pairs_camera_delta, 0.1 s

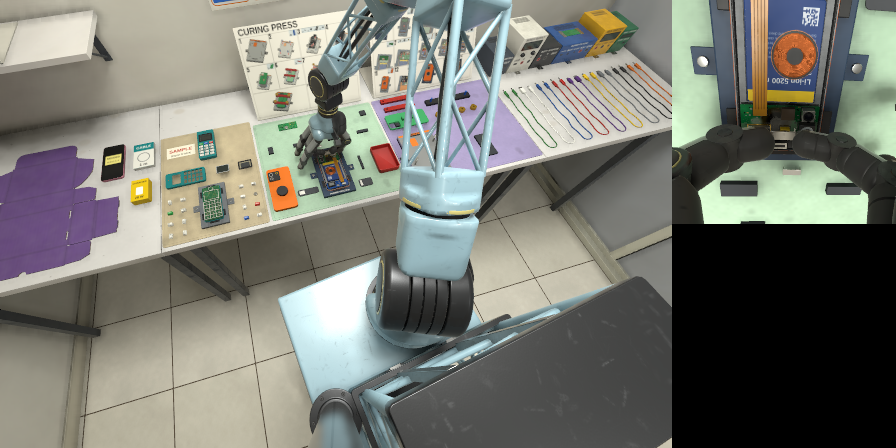R -30 -246 1017, -4 47 88, -96 22 -16, 13, tips 0 -20 159, 30 100 175, 0 17 160, -30 98 175. Base. Camera 832, 0 -46 -89

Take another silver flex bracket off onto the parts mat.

position x=-53 y=-14 z=+6 rotation rx=+0.0 ry=+0.1 rz=+0.0 grip=-13 thumb thumb_x=+0 thumb_y=+3 thumb_z=-2 index index_x=+0 index_y=+7 index_z=-5 middle middle_x=+0 middle_y=-3 middle_z=-2 ring ring_x=+0 ring_y=+8 ring_z=-5 | base forward=+0 left=+0 turn_left=+0.0
